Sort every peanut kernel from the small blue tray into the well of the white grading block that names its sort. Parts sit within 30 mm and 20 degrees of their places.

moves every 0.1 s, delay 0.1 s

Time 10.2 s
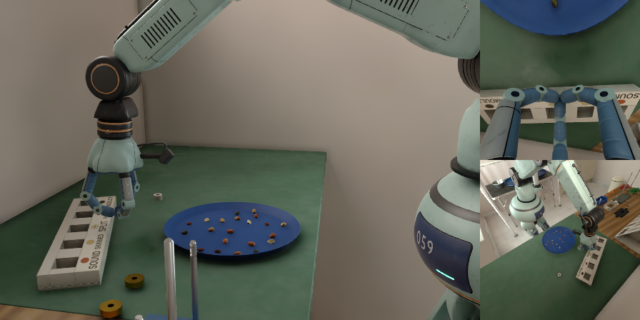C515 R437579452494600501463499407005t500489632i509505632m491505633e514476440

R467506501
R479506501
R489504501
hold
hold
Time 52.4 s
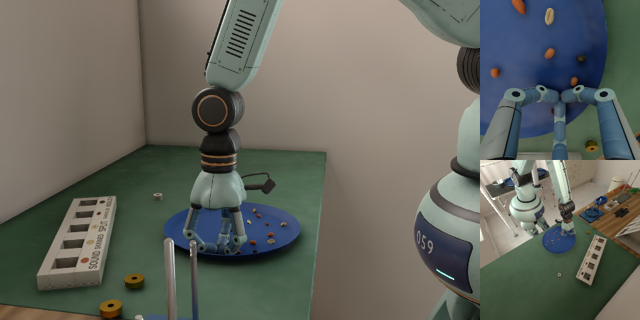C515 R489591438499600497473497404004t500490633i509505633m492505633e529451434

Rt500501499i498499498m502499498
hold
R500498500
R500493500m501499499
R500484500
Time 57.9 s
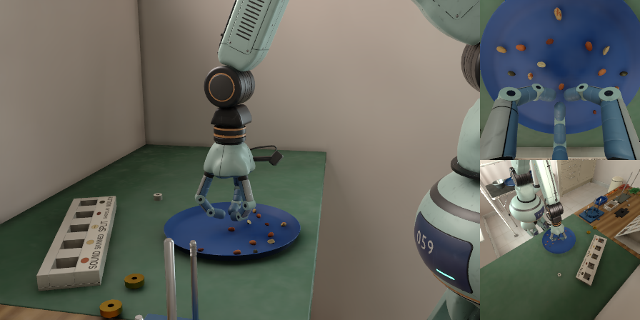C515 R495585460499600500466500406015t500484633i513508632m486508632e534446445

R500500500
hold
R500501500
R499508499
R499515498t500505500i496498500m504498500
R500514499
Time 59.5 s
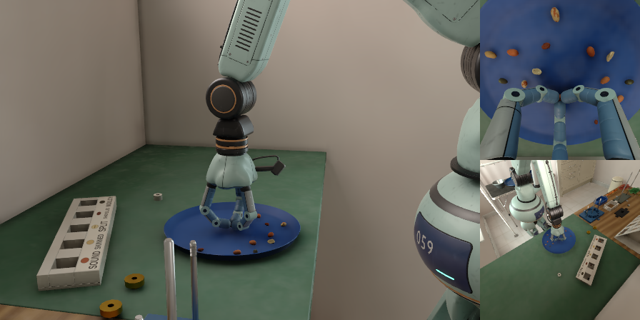C515 R495586460500600500467500406005t500490632i509505632m491505632e534446445

R500495500
hold
hold
R491495494
R481489487
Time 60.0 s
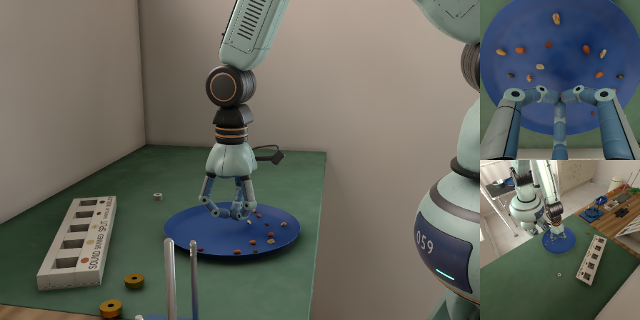C515 R494583460500600500466500406005t500490632i509505632m491505632e535445444

R470489480
R462493475
R457496472
R455498471
R456499471
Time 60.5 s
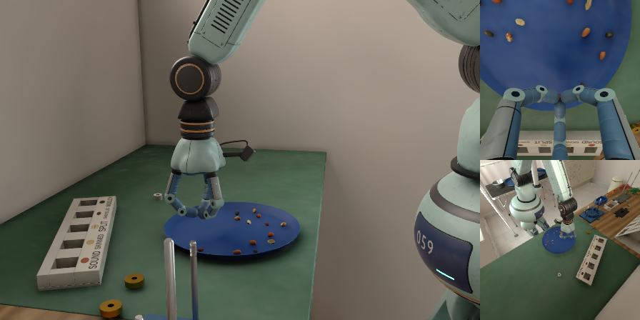C515 R475579447500600501466501406005t500490632i509505632m491505632e529450437

R456500470
R456500471
R457501472
R457501471
R457502471
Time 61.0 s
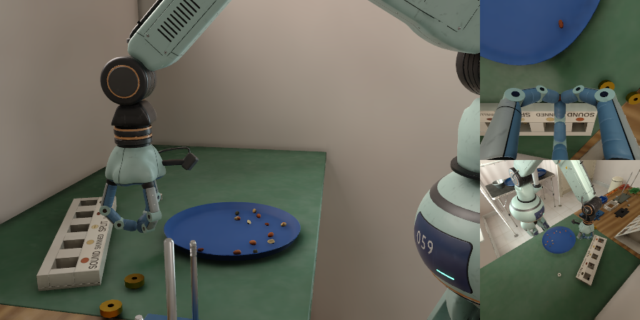C515 R453579433500600501466501406005t500490632i509505632m491505632e521462431

R458504472
R461506474
R470507481
R481508488499499501500
R490505494
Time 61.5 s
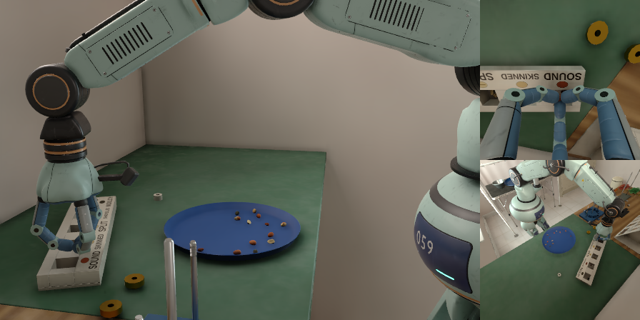C515 R433581420501600501466501406005t500490632i509505632m491505632e512483424

Ri497497497m504497497
hold
hold
R500503500
R500506500t500502499i498498499m503498498
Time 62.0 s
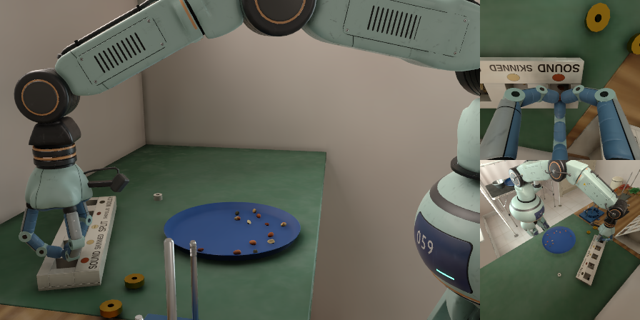C515 R430583418500600500467500406005t500490632i509505632m491505632e511487424

Rt500501499i499499499m501499499
R500500500t500499500i501501500m499501500
R500496500t500497500i503502500m497502500
R502494501t500496500i504502500m496502500
R514491504499498500500t500496500
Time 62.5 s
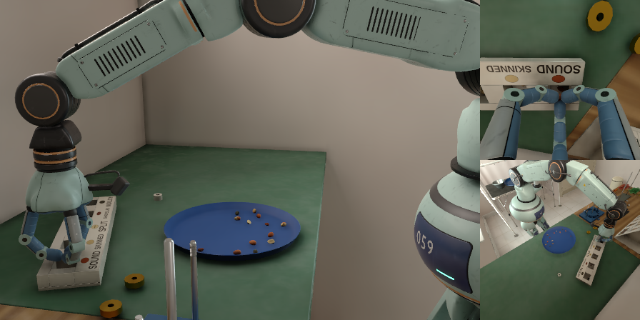C515 R430583418500600500467500406009t500488632i510506632m489506632e511487424

R529489509499496500500
R542490512498494500500i501501501
R550494514498492500500t500499501
R552497515498491500500
R552499515497491499500i501500500
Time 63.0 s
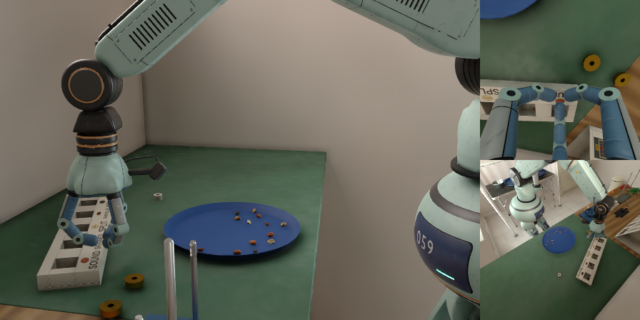C515 R450579423499600497477497403015t500485632i513508632m487507632e521462428

R553500515497492499500
R553501515498492499500
R552501515498491499500
R552503515498491499500
R551506515498491500500
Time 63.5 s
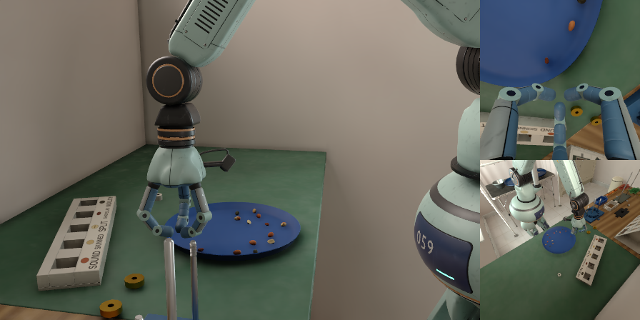C515 R476579430499600492492492401016t500484633i514508632m486507632e530449432

R547510513498492500500
R533513510498495499500
R520513506
R510509503
hold
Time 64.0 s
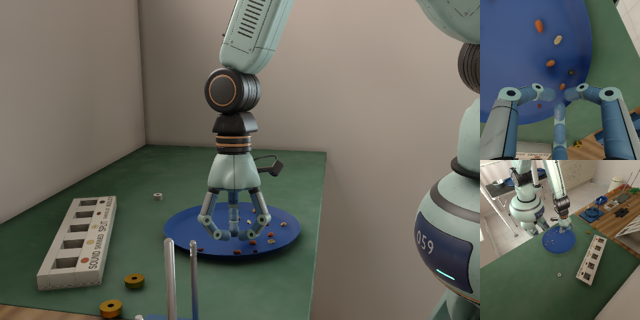C515 R497584436501599488503488401016t500484633i514508632m486507632e534444436

hold
hold
R499503499499497500500
R499507499498494501500
R499510499
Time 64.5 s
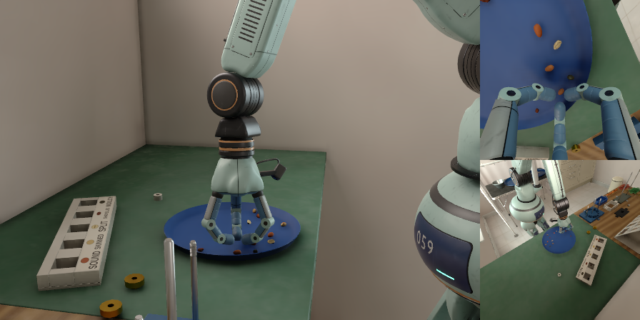C515 R497586436501599487506487401016t500484633i514508632m486507632e534445436

R500510499499499500500t500505499i496498500m504498500
R500509499
R500507499t500505500i496498500
Rt500504500i496498500m504498500
R500501500t500504500i496498500m504498500
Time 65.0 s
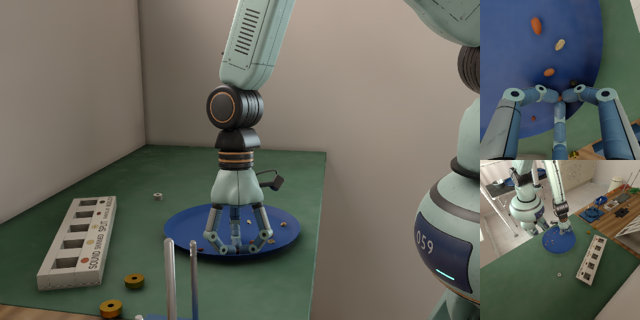C515 R497591435501599486508486401007t500489632i510506633m490506632e530449437

Rt500499500i499499499m501500500
Rt500501498i497498497m503498497
R500498500t500502498i496497496m504497496
R500493501
R500484502t500503498
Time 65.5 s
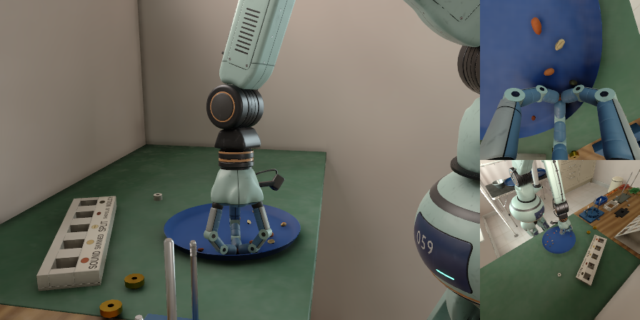C515 R497589435501599486508486401005t500490632i509505632m491505632e531448437

R500479503m505498496
R500485503
hold
hold
hold
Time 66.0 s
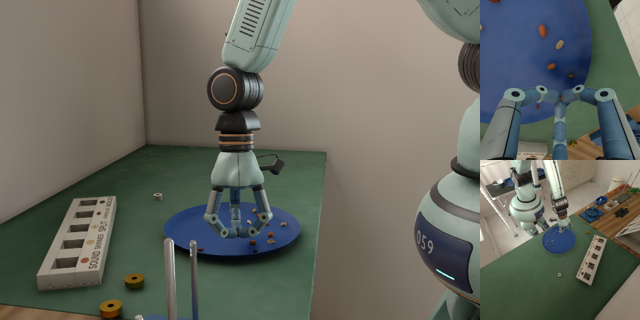C515 R497583437501599486508486401005t500490632i509505632m491505632e535444437

R489494496501502500500
R476489492502505500500
R463490489502508499500
R453493486503509499500
R448496485503510500500
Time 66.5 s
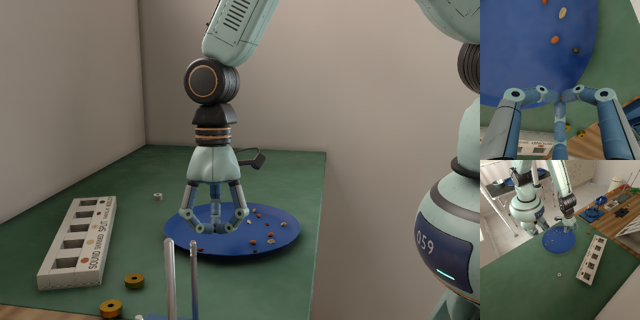C515 R482579432501599490498490401005t500490632i509505632m491505632e532446433

R447499484503510500500
R447500484503510500500i495498497m504497496
R447500485503510500500
R447501484503510501500
R447502484503510501500
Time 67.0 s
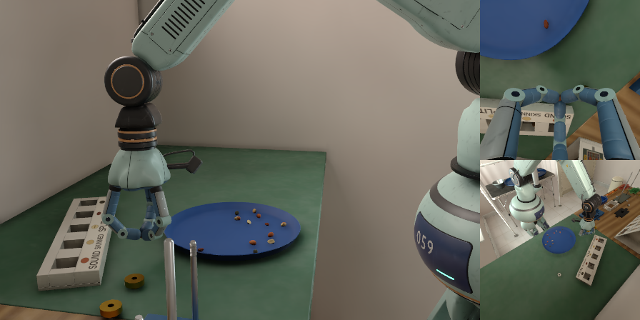C515 R456579425501600495481496402005t500490632i509505632m491505632e523458429

R449503485503510500500
R451506486503509500500
R462508489502506501500
R476509493
R487505496
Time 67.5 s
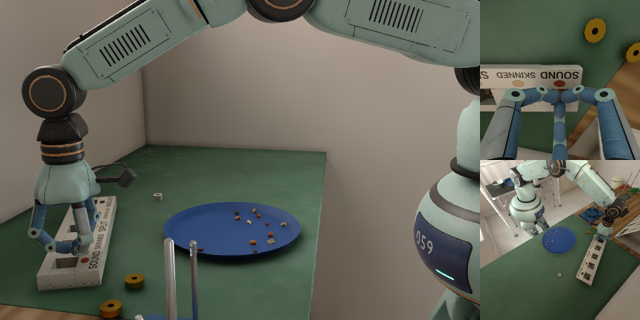C515 R431582418501600501466501406005t500490632i509505632m491505632e511486424

hold
hold
hold
R500503501
R500506500t500502499i497498499m504498498
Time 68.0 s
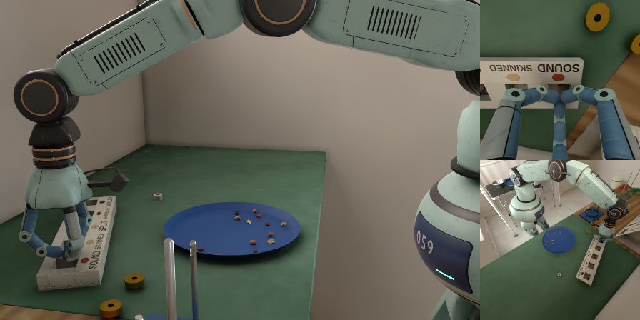C515 R430583418500600500467500406005t500490632i509505632m491505632e511488424

Rt500501499i499499499m501499499
R500500500t500499500i501501500m499501500
R500496500t500497500i503502500m497502500
R502494502t500496500i504502500m496502500
R511491509500502500500t500496500m497502500
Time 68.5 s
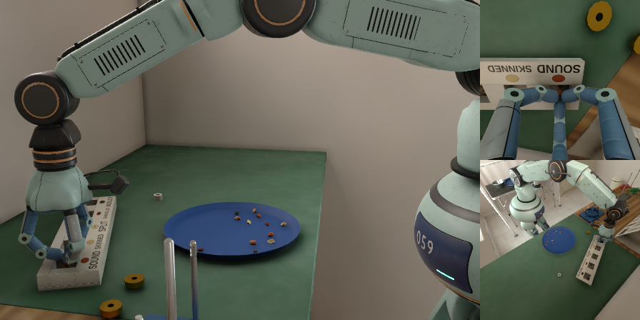C515 R430583418500600500467500406009t500488632i510506632m489506632e510488424

R521490518500504500500i502501500
R531491527500505500500i501501500
R537495532500506500500t500499501m499501501
R539497533500507500500
R539498533500507499500
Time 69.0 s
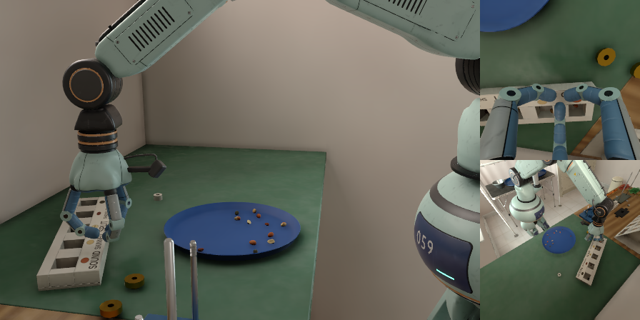C515 R445579430499600500459500409015t500485632i513508632m486508632e516470429

R540499534500507499500
R539499533500507499500
R539499533500507499500
R539500533500507499500
R539501533501506499500
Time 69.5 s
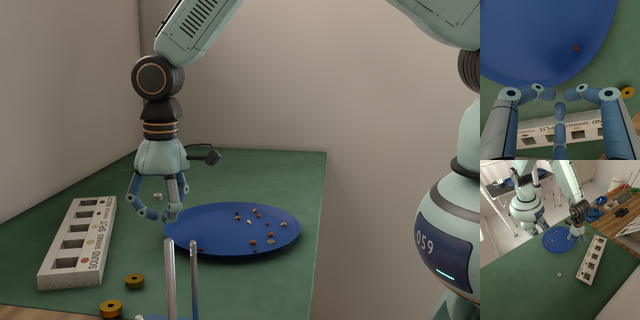C515 R466579448499600499447499415016t500484633i513508632m486508633e526455438

R540501533501506499500
R539502533500507499500
R539504533500507500500
R537507532501507500500
R534510529501506499500
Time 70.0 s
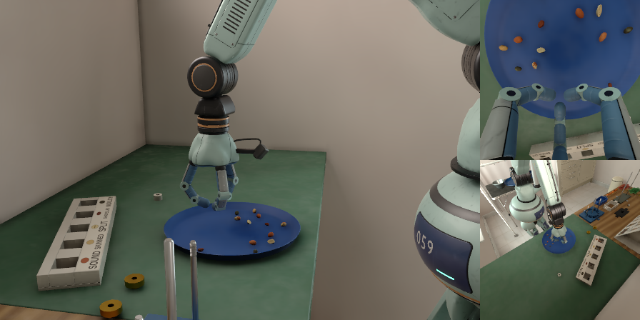C515 R488580466499600500437499423016t500484633i513508632m486508633e534446447

R524511521500504499500
R515512512
R507508505
hold
hold
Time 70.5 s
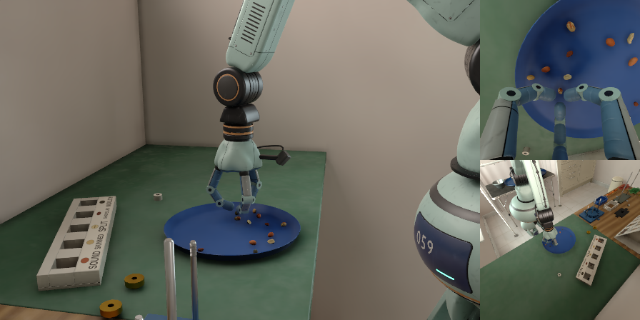C515 R498585474500600500433500426016t500484633i513508632m486508633e535447453

R500500500
R500501500
R499508500
R498515499t500505500i496498501m504497500
R499514499
R500509500t500505500i496497500m505497500
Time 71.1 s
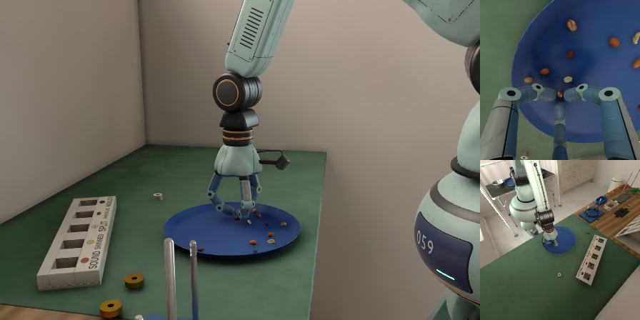C515 R497590474500600500433500426012t500487633i512507633m487507633e532450454

R500504500t500505500i495497500m505498500
Rt500500499i498498500m501500500
Rt500501499i497498498m503499498
R500501500t500503497i495497496m505497496
R500498500
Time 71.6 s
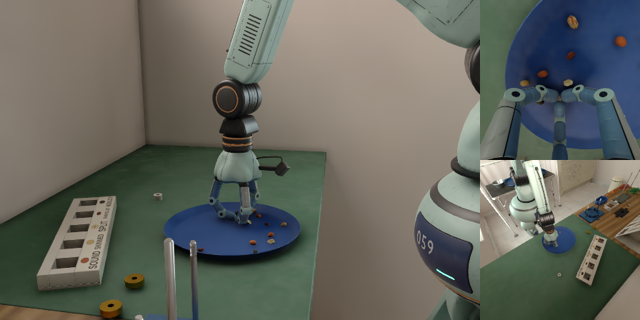C515 R497591474500600500433500426006t500489633i509505633m490505633e532451454

R500493500i496498497m504498497
R500484500t500502499i497498498m503499498
R500479500
R500485500
hold
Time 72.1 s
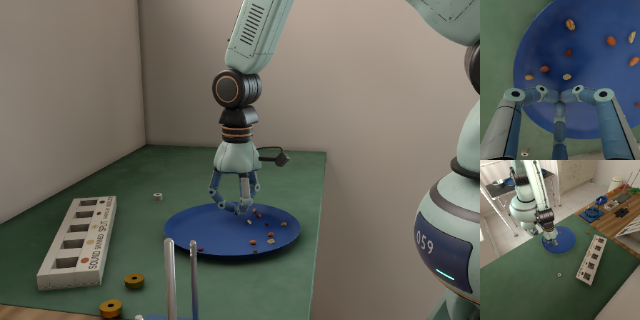C515 R497585474500600500433500426005t500490632i509505633m491505632e535447453

hold
hold
R490494495500498500500
R479489488500496500500
R467490481500494500500
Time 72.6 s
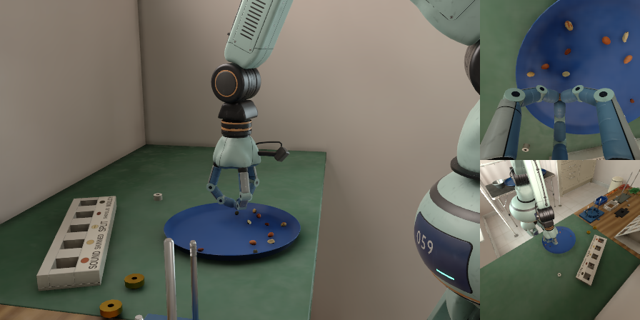C515 R496583473500600500434500425005t500490632i509505633m491505632e536446452

R458493476500493501500
R454496474500492501500
R452498473500492501500
R453499474500492501500
R452500473500492501500
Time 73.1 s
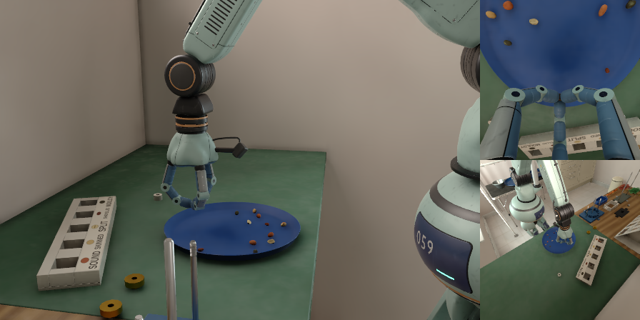C515 R471579459499600501446500416005t500490632i509505633m491505632e527453443

R453500473500492501500
R453500474499492501500t500503498i496498497m503498497
R453501474499492501500m504497497
R452502473500492501500
R454504474500492501500i496497497
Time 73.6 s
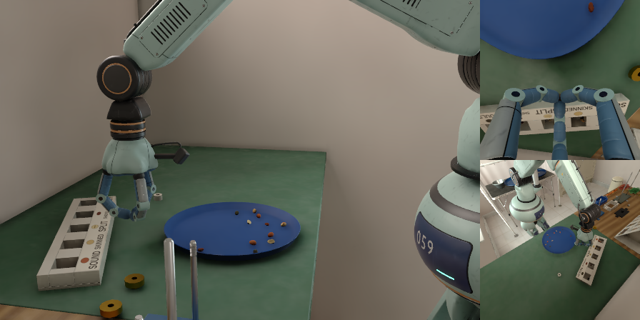C515 R448579447499600500457500409004t500490632i508505632m491505632e518466438

R457506477500493501500
R467508482500496502500
R479508488
R489505494
hold
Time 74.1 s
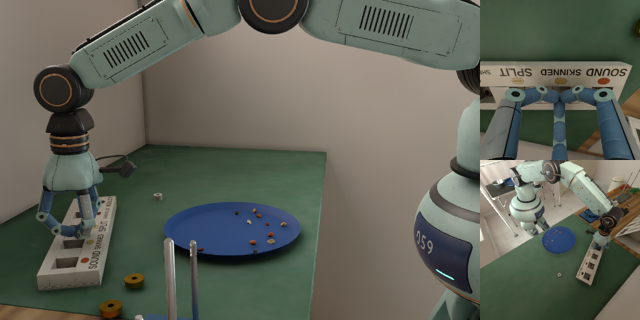C515 R428583435498600501466500406004t500490632i508505632m491504632e510489432

hold
hold
R500503500
R500506500i497498498m503498498
Rt500501499i499499499m501499499
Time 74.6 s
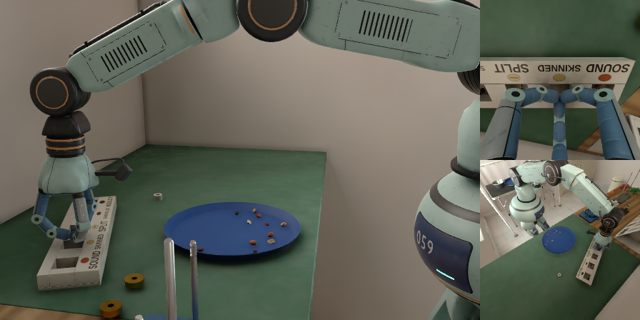C515 R427584435498600500466500406004t500490632i508505632m491504632e510490432

R500500500t500499500i501501500m499501500
R500496500t500497500i503502500m497502500
R502493502t500495500i504502500m496502500
R513491509500502499500
R526490518500506499500i503501500m498502500
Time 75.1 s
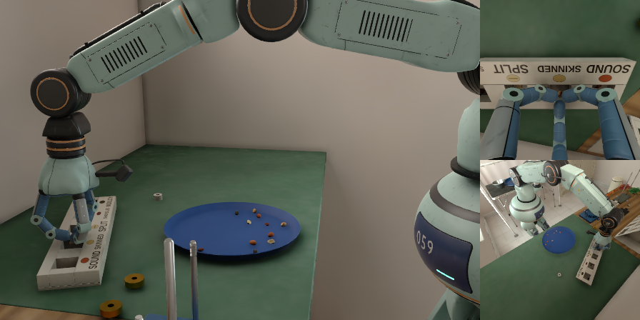C515 R428582436498600500466500406012t500486632i511507632m488506632e511485433

R536491525500509500500
R543494529501510500500
R546496532501511499500
R547498531501511499500
R547499531501511499500
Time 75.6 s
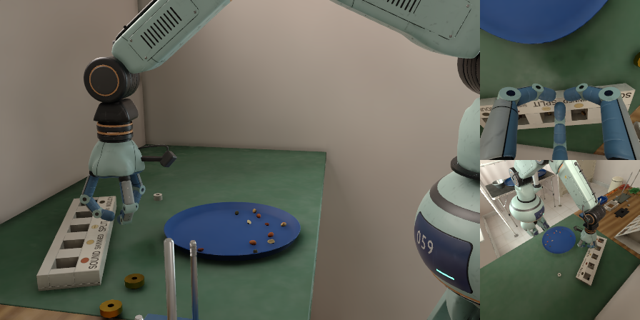C515 R447579449498600501452500412015t500484632i514507632m487508632e519466438

R547500531501511499500
R545500531500512499500
R545501532500512499500
R545502531501511499500
R545503531501511498500
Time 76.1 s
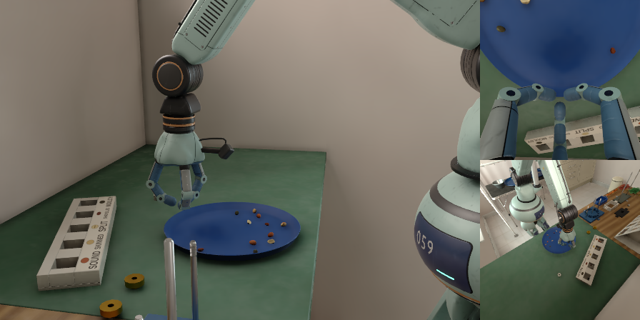C515 R472579465498600502434500425015t500484632i514507632m487508632e529452446

R544506530501511498500
R541510528501510499500
R530512520501506500500
R519513512
R508509506
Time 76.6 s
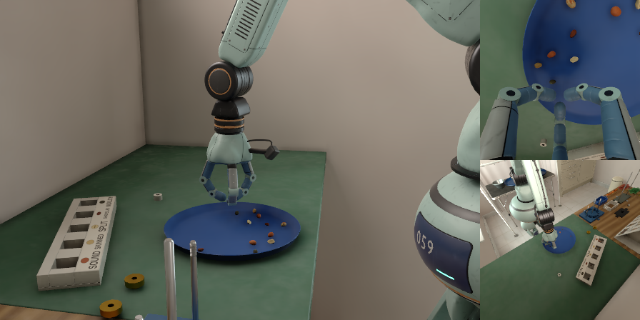C515 R495584481499600503422502438015t500484632i514507632m487508632e535448456

R502503502
hold
hold
R500508499501499499500
R501516499502497499500t500505500i496498500m504498500
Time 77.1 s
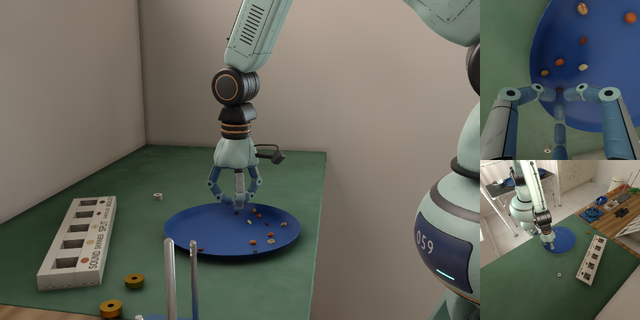C515 R497587481500600504422503437015t500484632i514507632m487508632e534449456

R501515499
R501508500t500505500i496498500m504498500
R501503500t500504500i496498500m504498500
R500501500t500499500i496498500m502499500
Rt500499500i496498500m499500500
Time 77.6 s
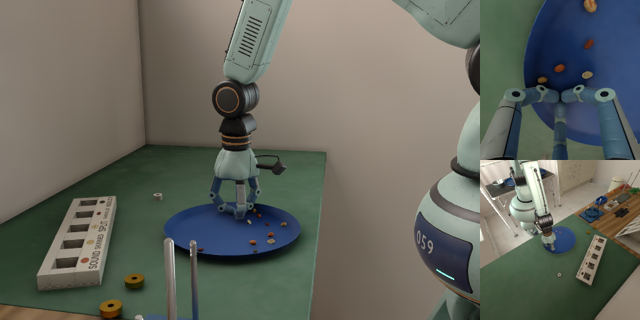C515 R497591481500600505424504436005t500490633i508505633m491506633e532452456

Ri498499500m499500500
R500498500t500503499i498499498m503498498
R500493500t500505498i496498497m506497497
R500485500
R500479499t500503498i497499498m505497497
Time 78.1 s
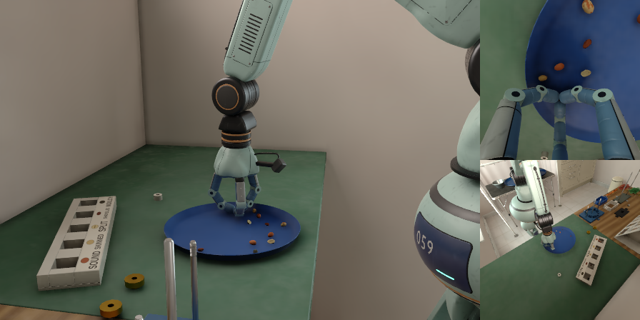C515 R497587481500600505424504436004t500490633i507504632m490506633e534449456

R500485499
hold
hold
hold
R489494501500497501500
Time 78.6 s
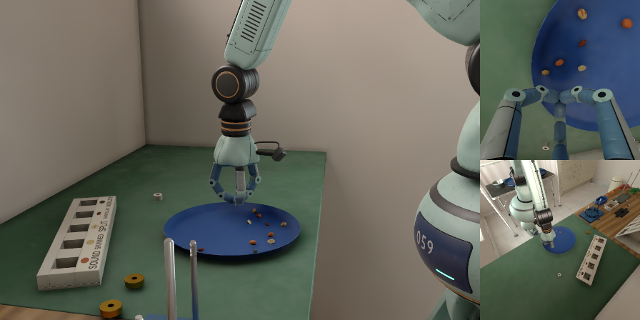C515 R497584481500600505424504436004t500490633i507504632m491506633e536447455

R477489501501494503500
R463489502502492504500
R453493503502490505500
R447496503502489505500
R446498503502489505500
